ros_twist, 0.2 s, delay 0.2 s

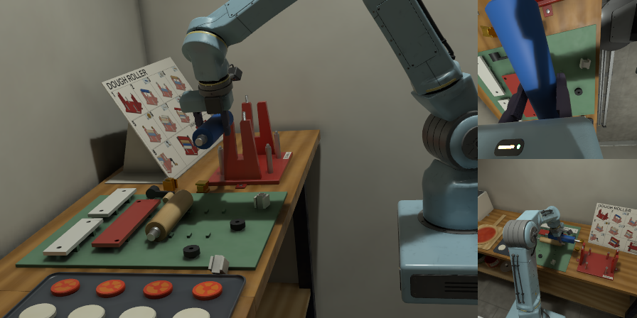R 530 31 174, 0 -26 -97, -100 -1 1, 43. Base. Camera 189 1203 469, 25 -93 -29, -97 -23 -11

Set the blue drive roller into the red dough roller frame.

twist: {linear: {x: -0.009, y: -0.252, z: 0.051}, angular: {x: 0.00, y: 0.00, z: 0.00}}
gripper: {position: 0.035}
cmd_vel: {linear: {x: 0.000, y: 0.000}, angular: {z: 0.00}}
